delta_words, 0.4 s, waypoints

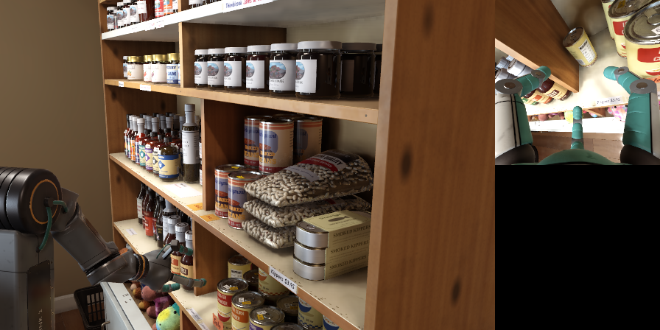R -150 516 1054, 63 41 66, 5 83 -56, 90, tips 0 -54 147, 46 26 147, -46 27 147. Camera 622, 0 21 98, 100 0 0

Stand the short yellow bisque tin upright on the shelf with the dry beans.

R right 3 down 7 away 3 tipnear 3 ccw 6 tipright 4 open 1i500500500m500500500
